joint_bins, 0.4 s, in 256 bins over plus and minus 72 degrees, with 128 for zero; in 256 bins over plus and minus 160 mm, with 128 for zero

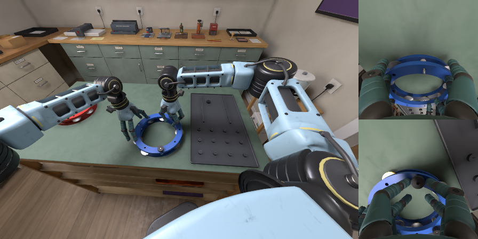R joints 98 44 -102 101 -85 82 28, 478 -172 56, 0 0 -100, -88 -47 0, 28, tips 18 -22 131, 19 22 131, -19 22 131, -19 -22 131. L joints 95 9 -103 64 -68 78 14, 517 -13 47, -13 -17 -98, 79 -61 0, 112, tips 19 66 131, 19 -66 131, -19 -66 131, -19 66 131. Torso joints 680. Base. Head -26 49. Camera 121 -36 498, 59 -29 -76, -44 -90 0

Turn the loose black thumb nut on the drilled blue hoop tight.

128 134 128 132 128 128 37 64 128 128 128 128 128 128 128 128 128 128 128 128 128 128 128 128 128 128 128 255 128 128 128 128 128 128 128 128 128 128 128 128 127 128 128 128 128 128
